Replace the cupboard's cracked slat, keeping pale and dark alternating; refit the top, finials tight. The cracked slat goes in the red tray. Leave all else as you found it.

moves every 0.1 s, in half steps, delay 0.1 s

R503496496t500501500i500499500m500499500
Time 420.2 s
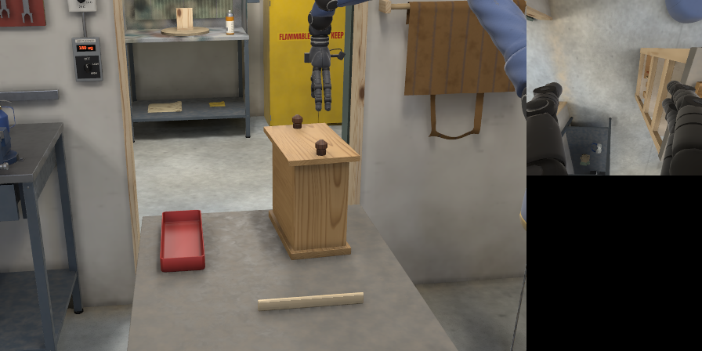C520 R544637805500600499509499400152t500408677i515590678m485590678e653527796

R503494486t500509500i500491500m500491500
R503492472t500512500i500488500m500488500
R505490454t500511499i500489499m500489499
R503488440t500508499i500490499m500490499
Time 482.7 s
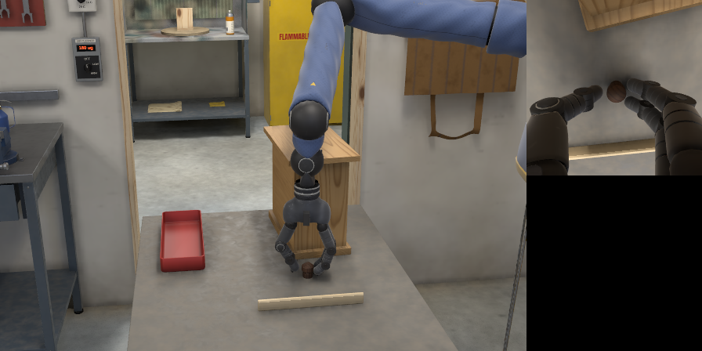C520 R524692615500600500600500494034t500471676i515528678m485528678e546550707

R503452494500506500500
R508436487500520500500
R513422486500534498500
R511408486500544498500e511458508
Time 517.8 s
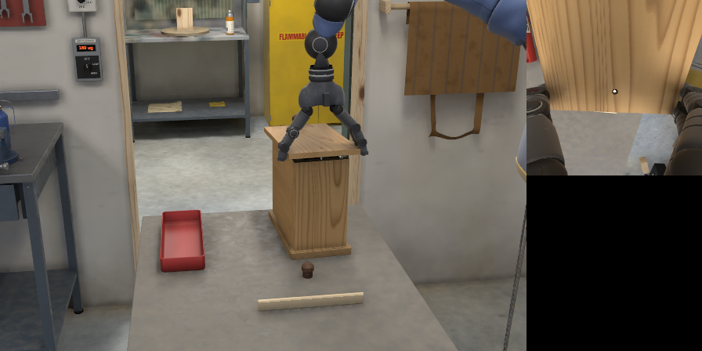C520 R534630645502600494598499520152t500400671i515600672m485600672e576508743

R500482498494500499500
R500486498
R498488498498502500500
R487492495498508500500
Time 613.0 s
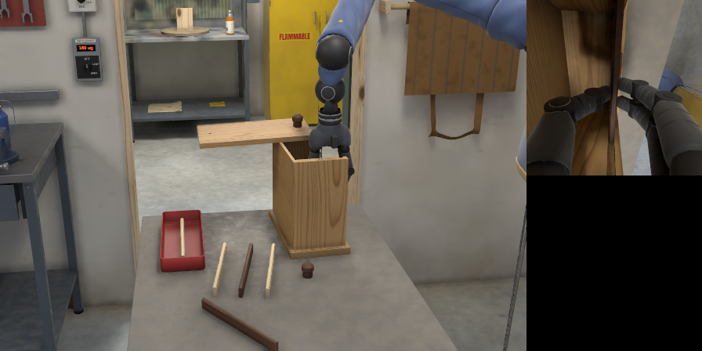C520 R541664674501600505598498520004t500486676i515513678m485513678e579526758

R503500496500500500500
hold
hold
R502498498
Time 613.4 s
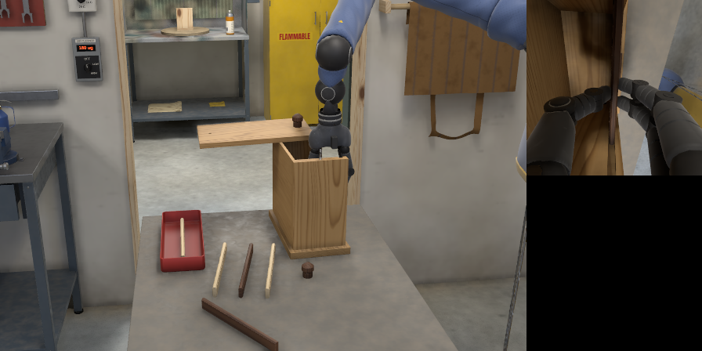C520 R541664674501600505598498519004t500486676i515513678m485513678e578526758

hold
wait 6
Rt500509497i500492497m500492497
Rt500503499i500498499m500498499
Rt500499500i500501500m500501500
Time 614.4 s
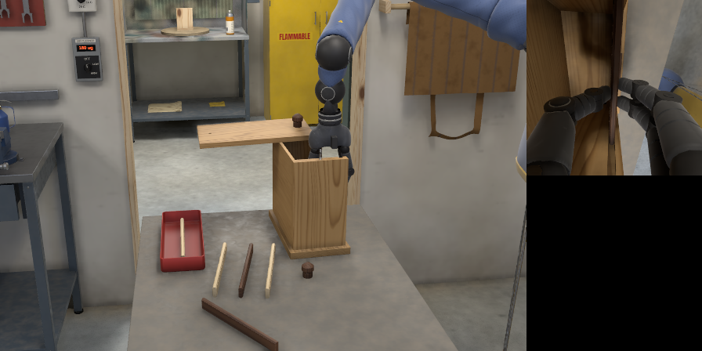C520 R541664674501600505598498519005t500486676i515513678m485513678e578526758

Rt500498500i500502500m500502500
Rt500497500i500503500m500503500
Rt500496500i500505500m500505500
Rt500494500i500507500m500506500
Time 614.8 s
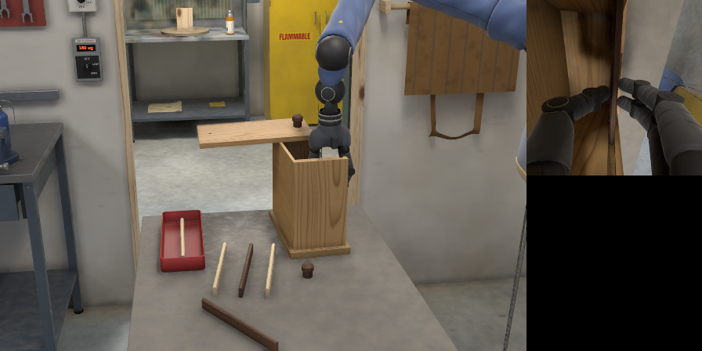C520 R541664674501600505598498519011t500482677i515516678m485516678e578526758

Ri500505500
hold
hold
R502494498
R502486498
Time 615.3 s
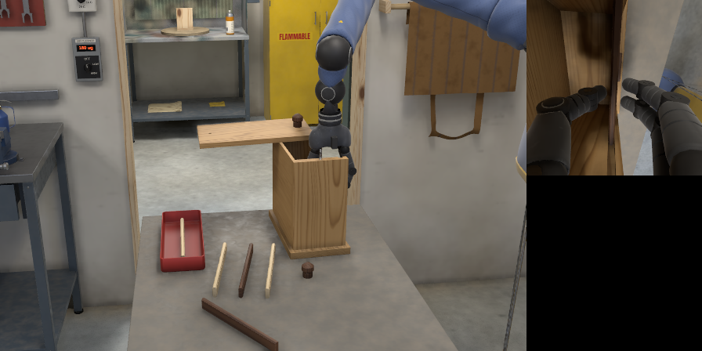C520 R541664674501600505598498519021t500477677i515521678m485521678e578526758

R503478496
R503468496
R499454494
R485430485
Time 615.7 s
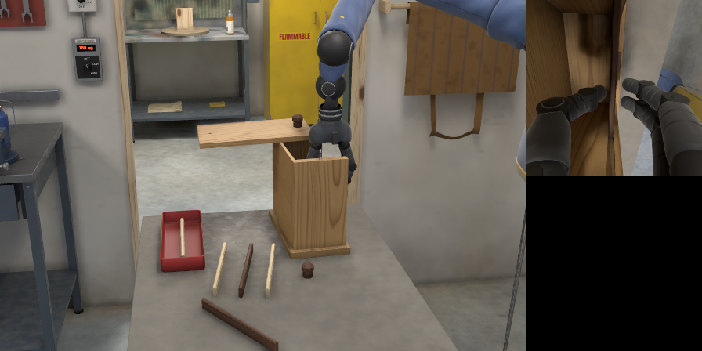C520 R541660674501600505598498519022t500477677i515521678m485521678e580524759

R472414476e508452481
R462408466500502500500e503446472
R455410459500504500500e496454467
R450418452500506500500e487462459
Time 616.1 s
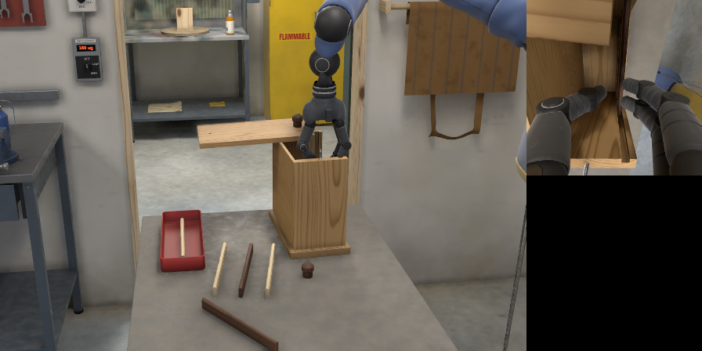C520 R537645671501600505598498519022t500477677i515521678m485521678e582514755

R443428445500506500500e481468452
R440442438500506500500e472476442
R438456429498508502500e465484435
R436474419498508502500
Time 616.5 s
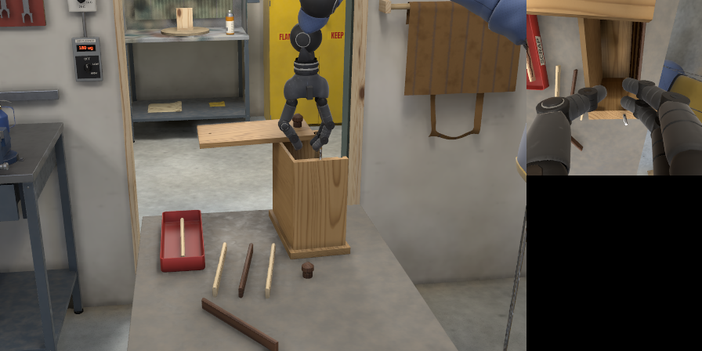C520 R524627658501600504599498514022t500477677i515521678m485521678e577506743

R441494416500508502500
R449516415500508502500
R457536417498508502500
R466554420497508504500e451542434
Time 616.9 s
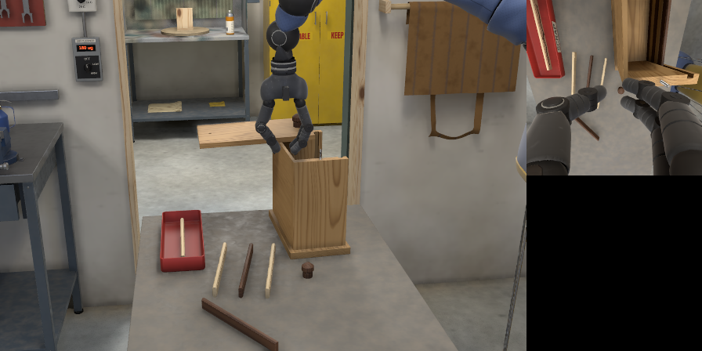C520 R510626640501600503600498507022t500477677i515521678m485521678e567506726

R475568426497508504500e455548439
R483578438498508502500e459558449
R490588445498508502500
R494594456499508504500
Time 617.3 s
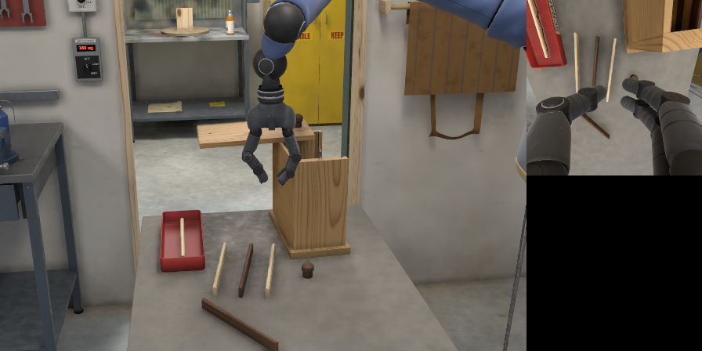C520 R503641624501600502600499501022t500477677i515521678m485521678e557516711

R496598465499508504500
R499602473498508502500
R501602482498506502500e475572479
R503598486
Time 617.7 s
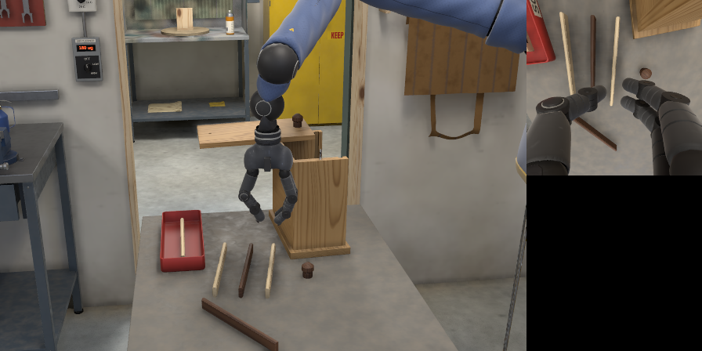C520 R502662616501600501600499495022t500477677i515521678m485521678e549532704

R504588491
R503570496
R502546498
R502520498
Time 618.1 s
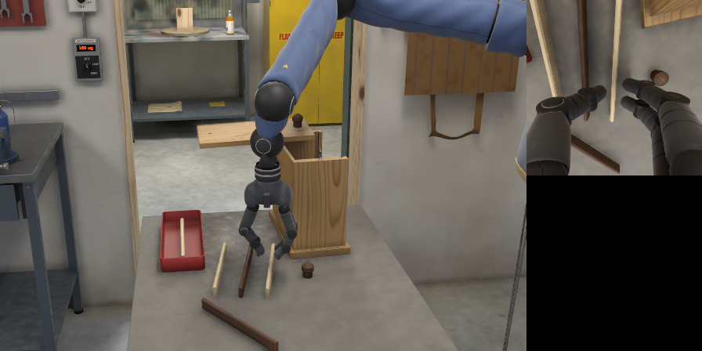C520 R502680613501600500600499494022t500477677i515521678m485521678e546544701

hold
hold
hold
R502500498
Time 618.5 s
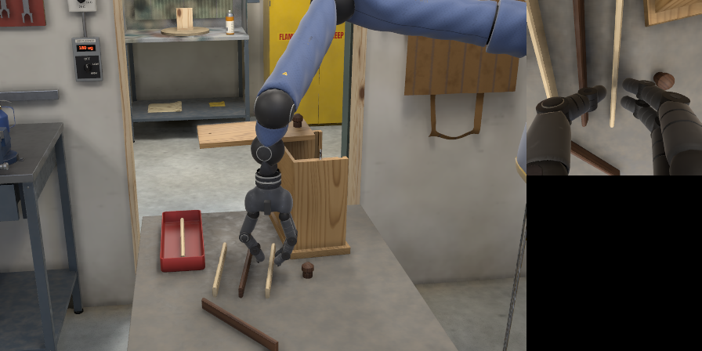C520 R502685613500600500600500494022t500477677i515521678m485521678e545546701

R502510498
R500522498500502500500
R500530498
R500532498e494524487
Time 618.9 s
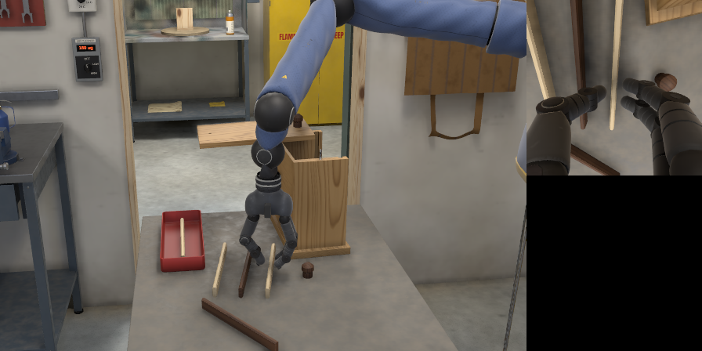C520 R502687613500600500600500494022t500477677i515521678m485521678e545549700

R502528498
R503520496
R504510499
hold
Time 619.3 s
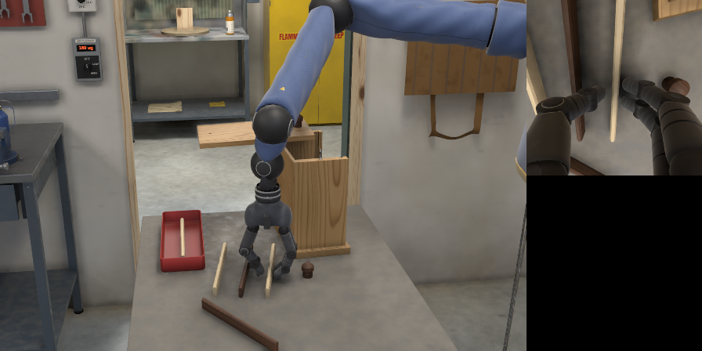C520 R501693613500600500600500493022t500477677i515521678m485521678e544552699

hold
hold
R500498498t500504500i500495500m500495500
Rt500505500m500494500
Rt500505500i500494500m500494500
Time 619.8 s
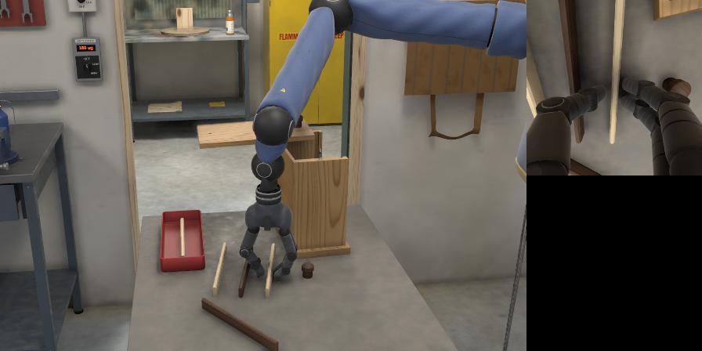C520 R502694613500600500600500493021t500477677i515521678m485521678e544553699

Rt500505500i500494500m500494500
Rt500505500i500494500m500494500
Rt500505500i500494500m500494500
Rt500503499i500497499m500497499
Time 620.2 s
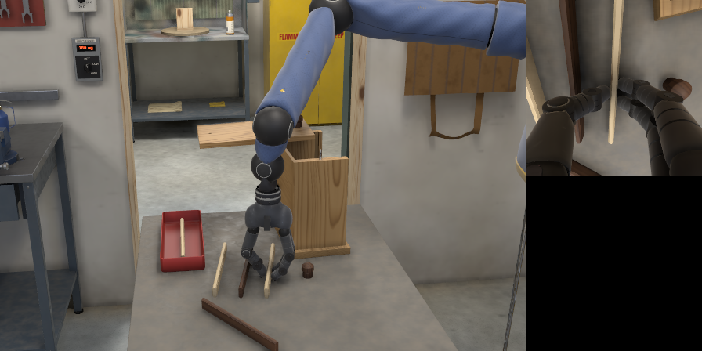C520 R501695613500600500600500493007t500484677i515514679m485514679e544553699

Rt500508496i500494496m500493496
Rt500513494i500490495m500489495
Rt500515493i500489495m500488495
R502494498
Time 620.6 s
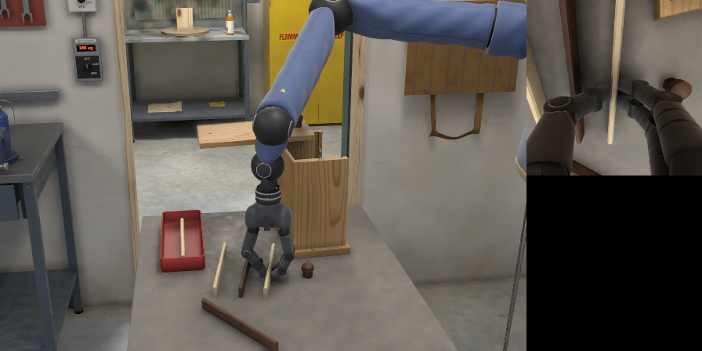C520 R501695613500600500600500493005t500485676i515513678m485512678e544553699

R503486496i500488496
R503472496
R502446498
R502422500
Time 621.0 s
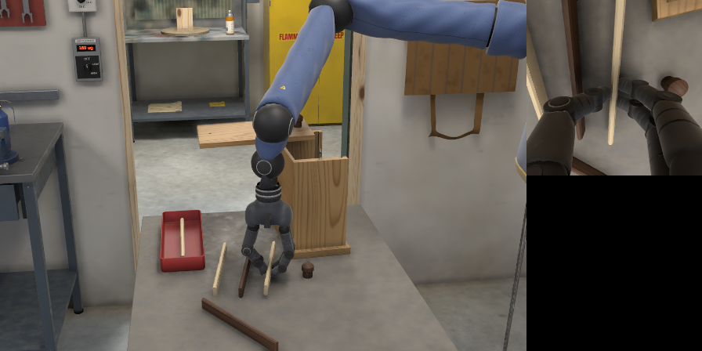C520 R502692613500600500600500493004t500485676i515512678m485512678e545551699

R502404502502498500500e513436508
R502394509502496500500
R504392513502494498500
R507394520502492498500
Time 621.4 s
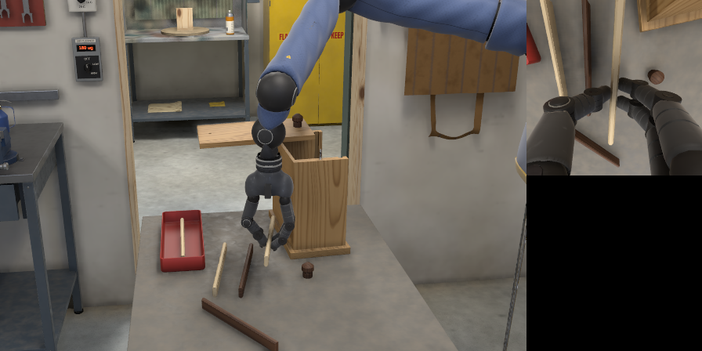C520 R502672615499600500600501495004t500485676i515512678m485512678e548537703

R507396528502492500500e526432525
R509398536502492498500e531432532
R512400543500492498500e533438539
R517406548502492498500
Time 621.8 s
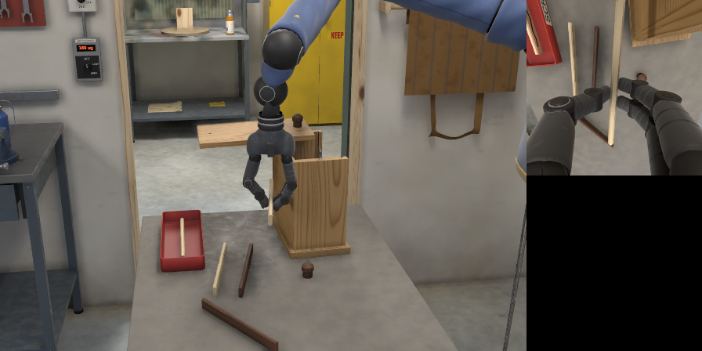C520 R503650622499600501600501501004t500485676i515512678m485512678e554522710

R522414557502492500500
R527418562502490498500
R536424568502490498500
R545432565502492498500e552456561
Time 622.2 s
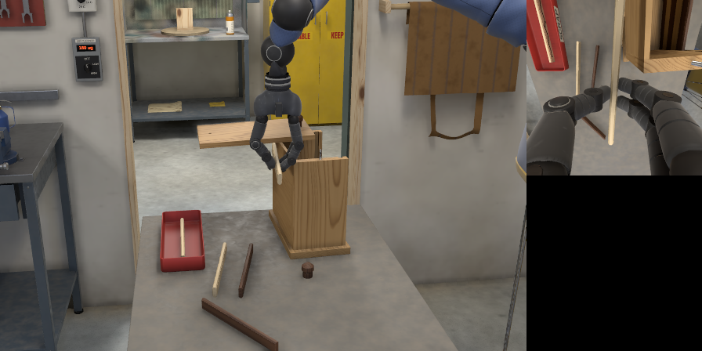C520 R507632633499600502600501506004t500485676i515512678m485512678e564509722

R557438568502492498500e555460563
R565448567502492498500e557470566
R571460566502492498500
R577470565502492498500
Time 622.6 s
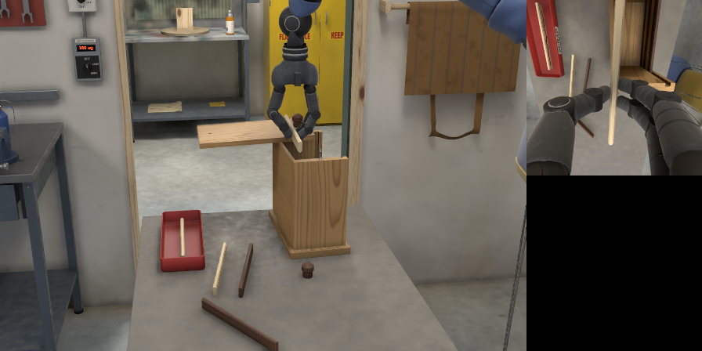C520 R517618648499600503599501513004t500485676i515512678m485512678e577500737

R579490566502494498500
R577510567502494498500e552508571
R564536561
R546554549
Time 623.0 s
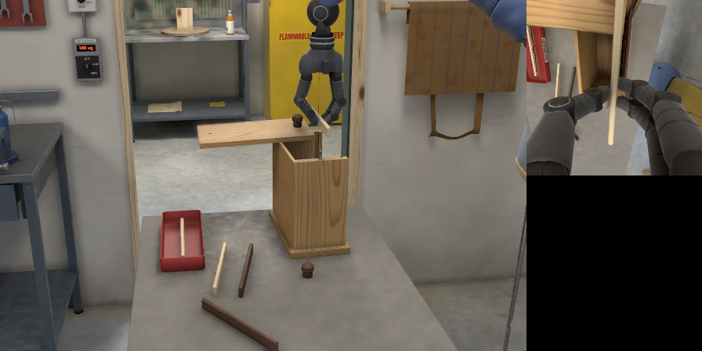C520 R534614664498600504598501518004t500485676i515512678m485512678e590499754

R525556529
R510542510
R504522499
hold
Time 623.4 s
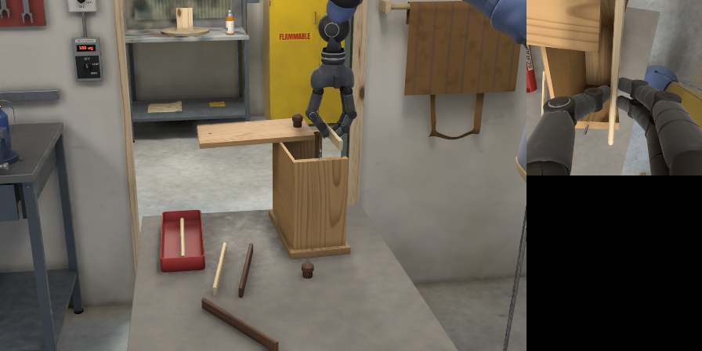C520 R541626674499600504598500519004t500485676i515512678m485512678e592506762

hold
hold
R502498498
hold
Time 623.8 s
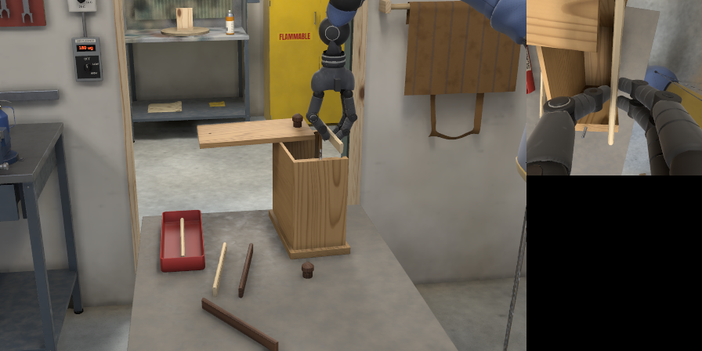C520 R542627674499600504598500519004t500485676i515512678m485512678e592506762

R500502500502500500500
R499506506506498499500
R499512506506498499500e492500490
R502514500
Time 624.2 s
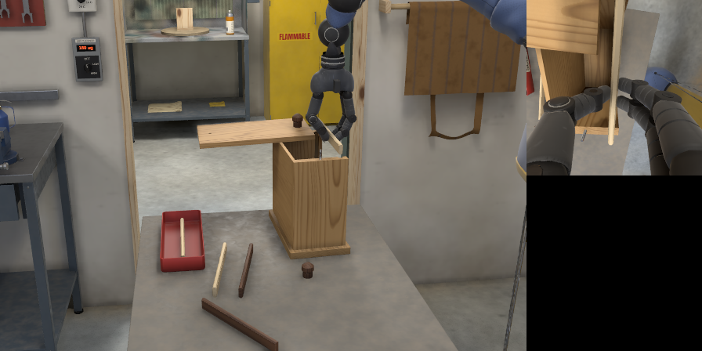C520 R541628675499600506598500520004t500485676i515512678m485512678e591506761

R502512498
R503506494
R503506494
R503508494498500502500
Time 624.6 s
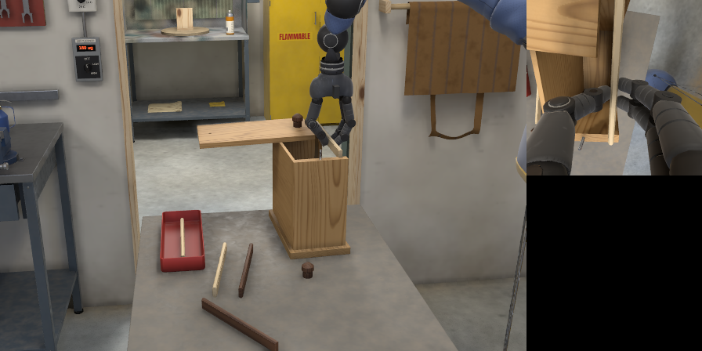C520 R541631675499600507598499520004t500485676i515512678m485512678e590507759

R502510498494500501500
R502512500494500499500
R502522500494500499500
R502534498
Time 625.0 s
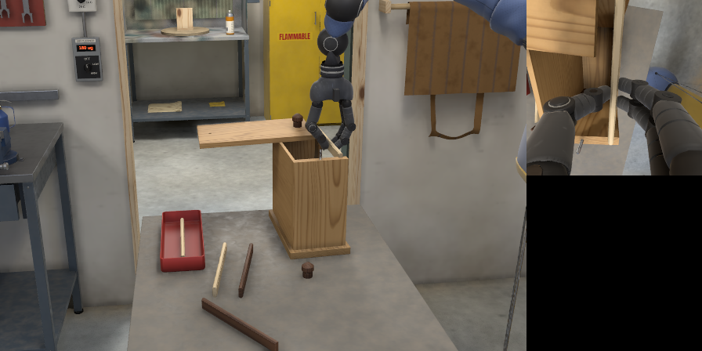C520 R541634675500600504598500520004t500485676i515512678m485512678e590510762

R502550498e484530501
R503564496e478536498
R502570498e478544500
R502562500i500488494
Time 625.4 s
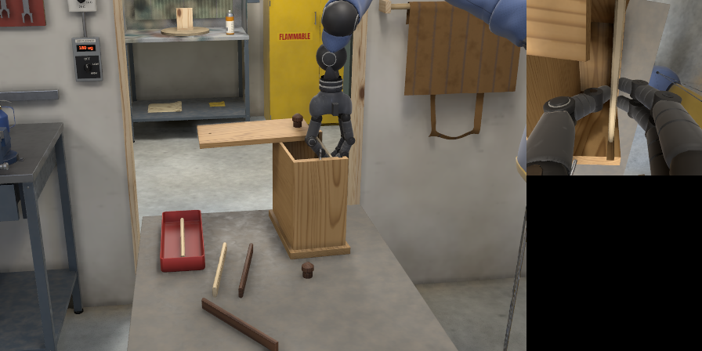C520 R541643675500600503598500520004t500485676i515512678m485512678e587516762

R502546498
R504532499
R502516498
hold
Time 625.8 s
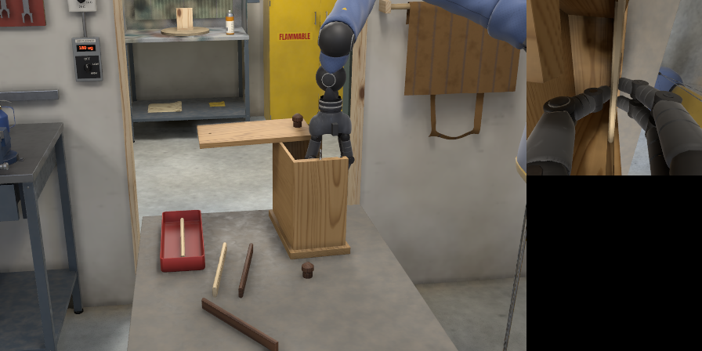C520 R541656675500600503598499520004t500485676i515512678m485512678e583523762

hold
hold
Rt500510496i500491496m500491496
Rt500503499i500497499m500497499
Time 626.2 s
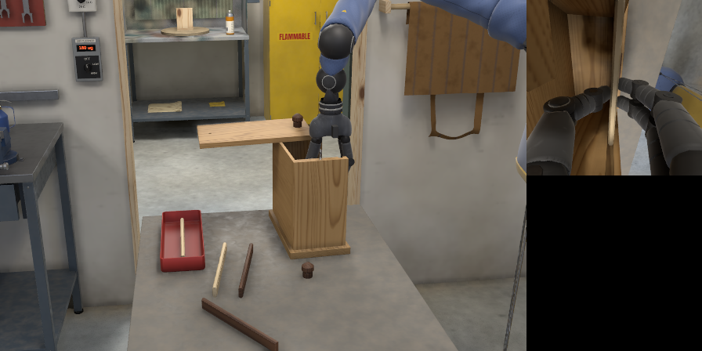C520 R541658675500600502598500520004t500485676i515512678m485512678e583524762

Rt500499500i500501500m500501500
Rt500498500i500502500m500502500
Rt500497500i500503500m500503500
Rt500496500i500504500m500504500
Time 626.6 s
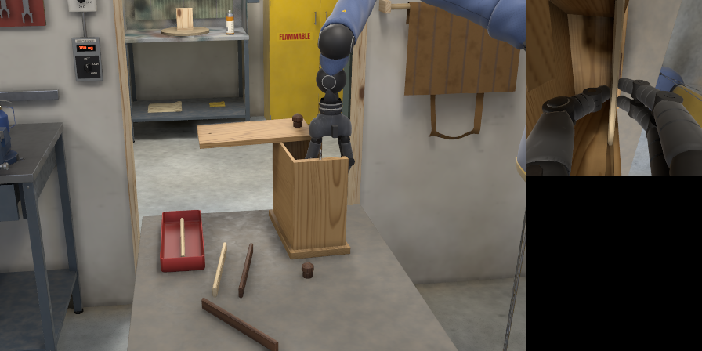C520 R541658675500600502598500520007t500483677i515514678m485514679e583524762

Rt500494500i500507500m500507500
Rt500496500
hold
hold
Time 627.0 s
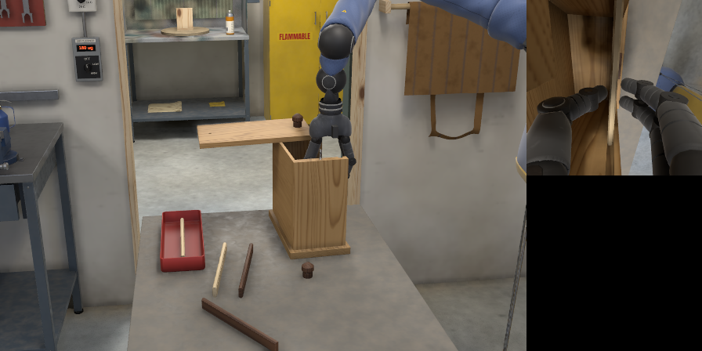C520 R541658675500600502598500520020t500478677i515520678m485520678e583524762

hold
R502488498
R503476496
R503466496
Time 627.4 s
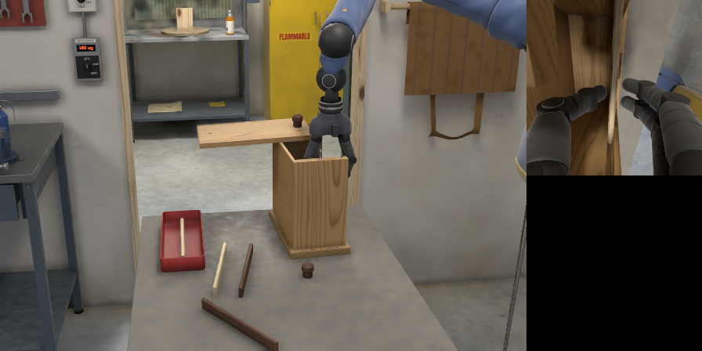C520 R541656675500600502598500520022t500477677i515522678m485521679e583524762

R499458496
R485438485e507464487
R469422472e499454473
R455418459500502500500e491456464
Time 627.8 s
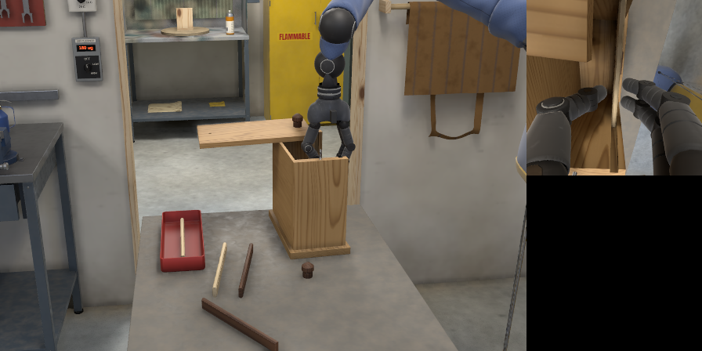C520 R539645674499600503598500520022t500477677i515522678m485522679e585518761

R448424452500506500500
R441436448500506500500
R435448443500506500500
R433460436500508500500
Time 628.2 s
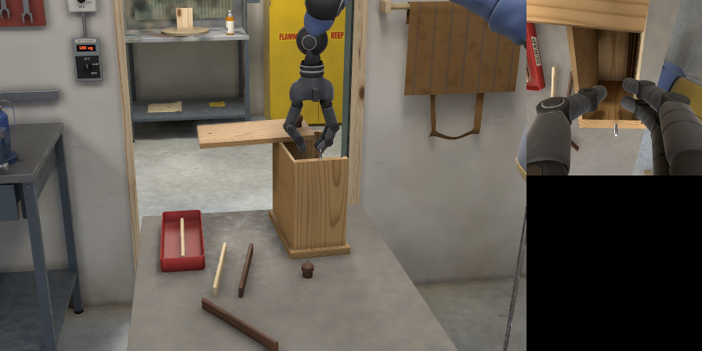C520 R526630663500600502599500517022t500477677i515522678m485522679e581509752

R431474432500510500500e456492429
R428492429500510502500e453502424
R430510428500508502500e449516425
R438528431500508502500e448530429
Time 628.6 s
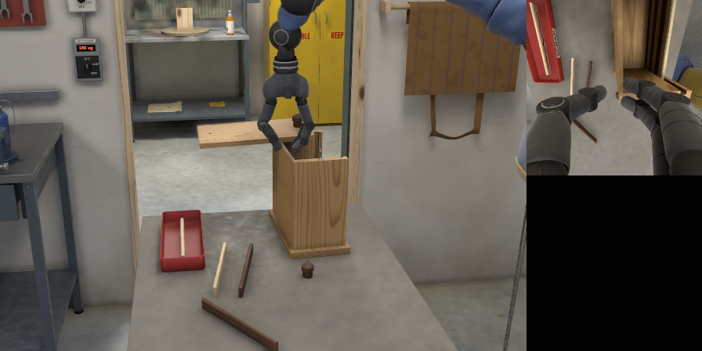C520 R511627648501600502600499510022t500477677i515522678m485522679e572506735

R441542434500510502500e450538432
R450558440500510502500
R458568443499508504500
R465578449499508504500
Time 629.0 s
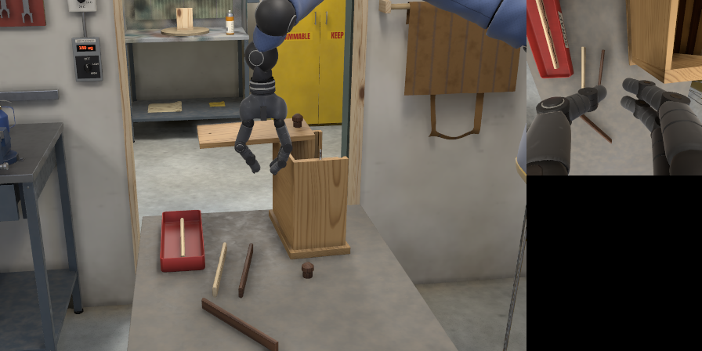C520 R499635635501600502600499503022t500477677i515522678m485522679e560513719

R472584454500508502500
R478588457500508502500e465564457
R479590459497508504500e469564460
R482592464498508502500
